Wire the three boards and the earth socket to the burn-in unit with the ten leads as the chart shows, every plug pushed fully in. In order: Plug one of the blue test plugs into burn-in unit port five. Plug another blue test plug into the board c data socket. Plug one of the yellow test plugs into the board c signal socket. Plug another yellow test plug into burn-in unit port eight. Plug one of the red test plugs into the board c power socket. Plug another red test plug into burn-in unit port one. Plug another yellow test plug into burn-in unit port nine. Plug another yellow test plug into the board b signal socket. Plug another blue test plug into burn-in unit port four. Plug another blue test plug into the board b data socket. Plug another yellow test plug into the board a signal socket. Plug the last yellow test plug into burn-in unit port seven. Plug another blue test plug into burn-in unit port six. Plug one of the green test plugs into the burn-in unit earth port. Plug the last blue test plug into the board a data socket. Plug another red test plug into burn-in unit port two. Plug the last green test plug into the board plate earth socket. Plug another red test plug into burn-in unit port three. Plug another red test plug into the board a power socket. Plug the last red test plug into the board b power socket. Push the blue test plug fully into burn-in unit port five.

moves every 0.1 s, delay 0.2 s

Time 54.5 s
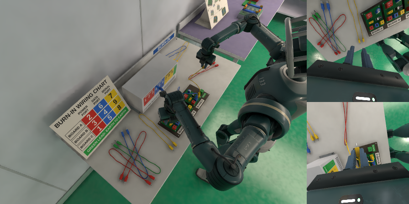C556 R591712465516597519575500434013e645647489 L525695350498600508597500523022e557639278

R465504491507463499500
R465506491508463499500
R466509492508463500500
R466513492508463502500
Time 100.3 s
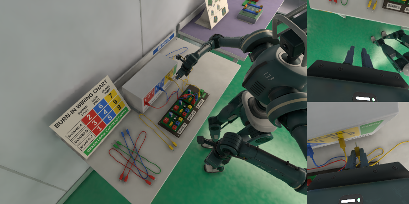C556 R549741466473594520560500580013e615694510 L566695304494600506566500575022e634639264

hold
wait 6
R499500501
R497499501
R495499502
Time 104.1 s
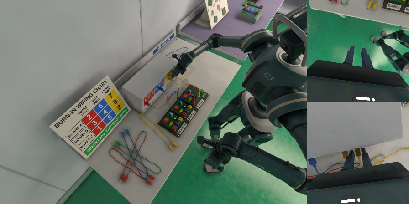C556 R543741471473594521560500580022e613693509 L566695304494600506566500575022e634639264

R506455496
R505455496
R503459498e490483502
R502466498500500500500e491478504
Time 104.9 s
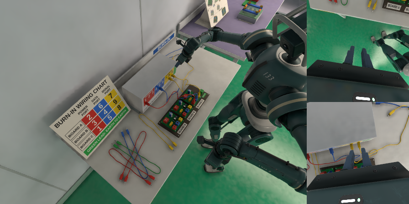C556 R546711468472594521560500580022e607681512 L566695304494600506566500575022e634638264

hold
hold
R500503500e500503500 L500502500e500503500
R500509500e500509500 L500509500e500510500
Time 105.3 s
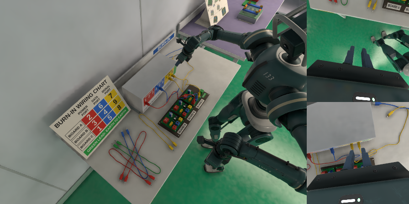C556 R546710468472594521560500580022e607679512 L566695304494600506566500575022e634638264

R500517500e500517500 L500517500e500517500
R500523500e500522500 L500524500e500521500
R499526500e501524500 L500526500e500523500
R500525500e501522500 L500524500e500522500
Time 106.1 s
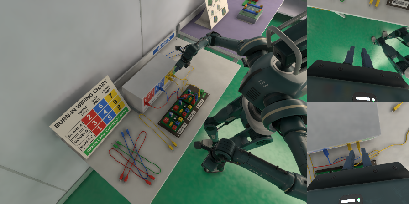C556 R546724468472594521560500580022e607693512 L566709304494600506566500575022e634652264

R500500500
hold
hold
B497498504
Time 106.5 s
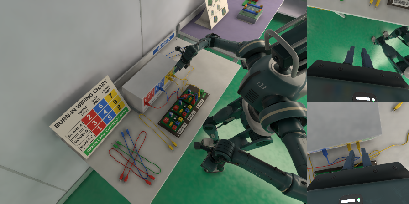C556 R546725468472594521560500580022e607695512 L566710304494600506566500575022e634654264

B487492516
B475485531
B468480540
B471482536
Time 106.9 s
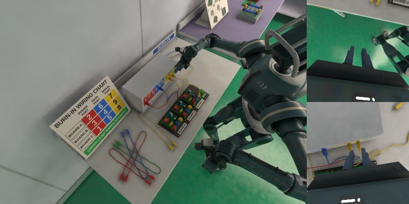C556 R546725467472594521559500581022e607695512 L568711304494600506564499577022e638654264

B483489521
B493494510
B496490512
B492482522
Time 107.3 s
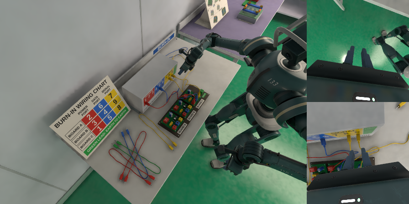C556 R552725463470594518551500586022e607695513 L590710302493600505557500582022e662654270

B489475530
B487473531
B489477527
B492485518
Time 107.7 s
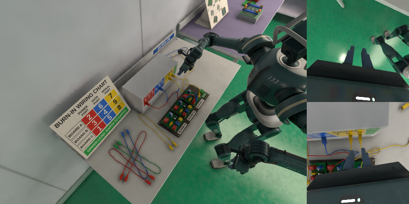C556 R551725463469594516546500589022e603695516 L598710304493600505552500586022e672654276

hold
hold
hold
hold
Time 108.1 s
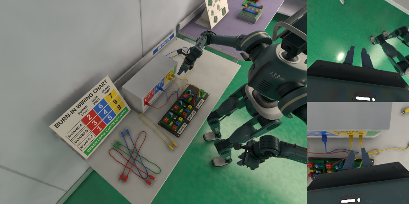C556 R550725463468594514541500591022e600695519 L607710308492600504547500588022e682654284

hold
hold
hold
R500493505500496500500
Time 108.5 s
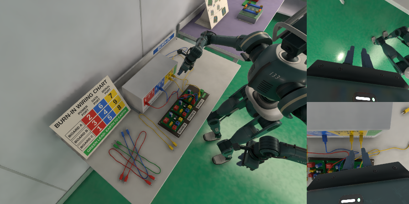C556 R550725463468594514541500591022e600695519 L606710307493600504547500588022e682654283

R499485512500490500500
R498477525500482499500
R498475536499475496500
R497478544499470494500
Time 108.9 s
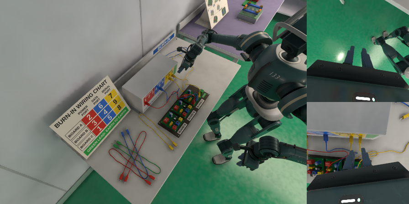C556 R550722465467594512535500594022e601693521 L606710307493600504547500588022e682654283

R496485548500467492500
R496492550501466492500
R496495551502465493500
R496498552501465497500
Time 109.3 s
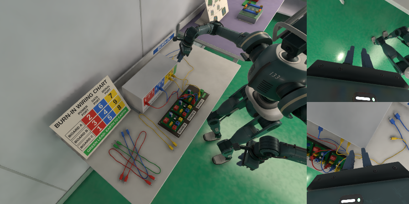C556 R549713482473596499494500600022e613684534 L606710307493600504547500588022e682654283

R496500553500465500500
R497502553498466504500
R497505551495467507500
R496510550492467508500
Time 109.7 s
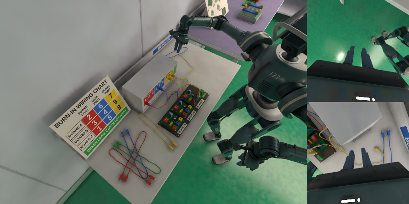C556 R547712507482597486441501581022e623679541 L606710307493600504547500588022e682654283

R496516548491468508500
R497528543491470506500
R497540538492472505500
R497551529493476503500
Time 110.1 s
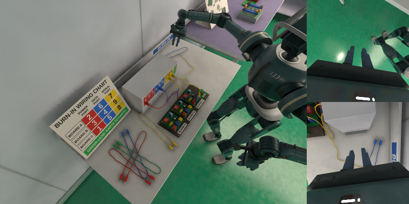C556 R546716526482593468414501551022e629676544 L606710307492600504547500588022e682654283

R498556522496481501500
R499554513499486500500
R500546506500492500500
R500533502501496500500
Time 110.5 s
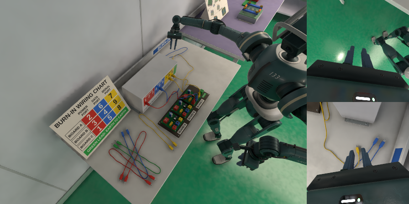C556 R545738540493588453401500516022e619685538 L606710307493600504547500588022e682654283

R500520501
R499509500
hold
hold
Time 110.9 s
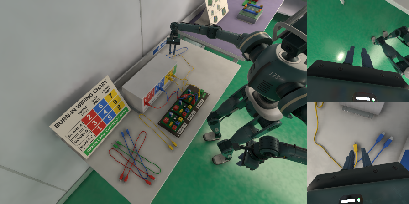C556 R545750541495588453401500511022e614691533 L606710307493600504547500588022e682654283

hold
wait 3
R503505496500501500500e508497506
R505510491500503500500
R507517489500504500500
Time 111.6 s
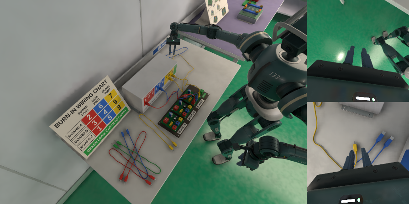C556 R545751541495588453401500511022e613691533 L606710307493600504547500588022e682654283

R505521490499503500500
R503521494
R501518497
R500513499
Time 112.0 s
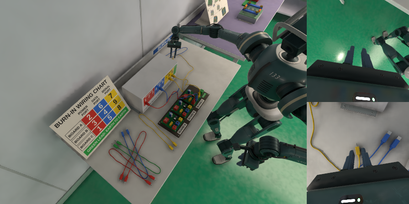C556 R547756538493589454401500515022e619692536 L606710307493600504547500588022e682654283

R500508500
R500503500
hold
hold
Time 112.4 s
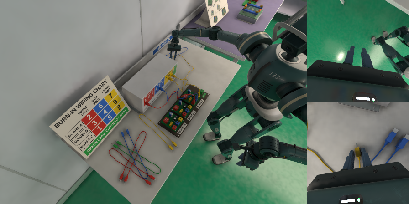C556 R547763536493588453401500515022e618695534 L606710307493600504547500588022e682654283

R500500500501500500478
hold
hold
hold
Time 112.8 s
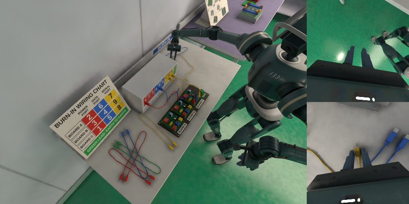C556 R547763536493588454401500515020e618695534 L606710307493600504547500588022e682654283

hold
hold
R501491500
R503480498
R510465493501497500500
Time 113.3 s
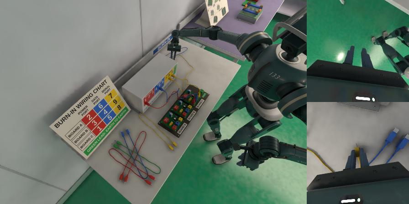C556 R547763536493588454401500515013e618695534 L606710307493600504547500588022e682654283

R519455485503494500500
R527452476505492500500
R532456469505491499500
R533460463506490499500
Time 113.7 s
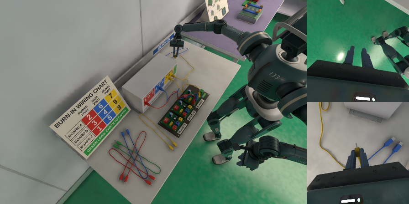C556 R552747532495590457400499510013e626686541 L606710307493600504547500588022e682654283

R531463459506489499500
R528466455506489500500
R524467452507489500500
R518469449507489500500
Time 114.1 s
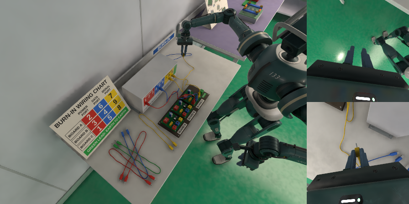C556 R564733518501594465400500497013e637669546 L606710307493600504547500588022e682654283

R511471447507490501500
R503472445506491501500e464539489
R498474444506493501500
R492476443507493502500e438539466
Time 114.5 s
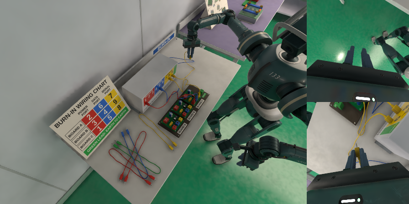C556 R572718494505597476402500480013e636671546 L606710307493600504547500588022e682654283

R489478443507494502500e437518460
R486478442507494502500e441496458
R484480442507494502500e446480455
R483482442508494503500e452470453
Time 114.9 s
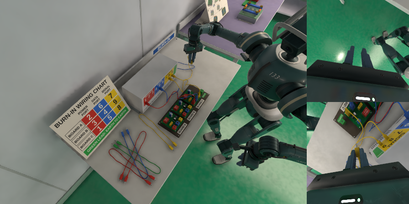C556 R570710473504599485404500472013e612685533 L606710307493600504547500588022e682654283

R483485443509494504500e459463451
R485488442511493506500e466456448 Le500500500
R489492442512491507500e473451442
R496499443515490508500e481450438
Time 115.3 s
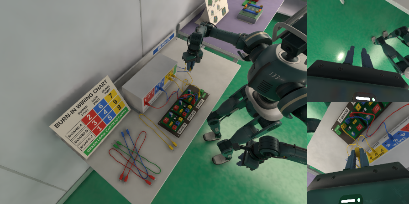C556 R562701446501600500407501463013e591674513 L606710307493600504547500588022e682654283

R503505446518488510500e489451433
R512513453520487513500e498454431
R519521460521486515500e504466431
R523530469521486516500e508478431
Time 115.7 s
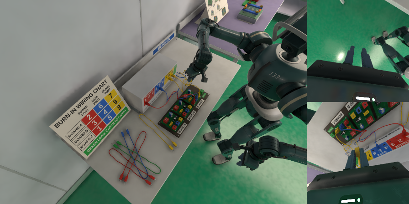C556 R561702423486596524414501449013e582653487 L606710307493600504547500588022e682654283

R523536476521486517500e509494433
R521543482519487517500e509510436
R517548486517488517500
R511552492515489516500
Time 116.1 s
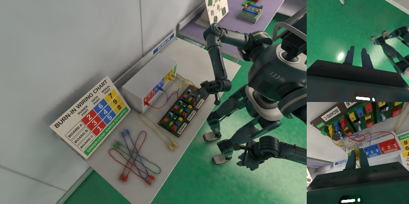C556 R570715410458578546426500432013e585643457 L606710307493600504547500588022e682654283

R504552497513491515500e508544458
R494545504510493512500e505540474
R487535510507494509500e503526487
R485520511e499512499
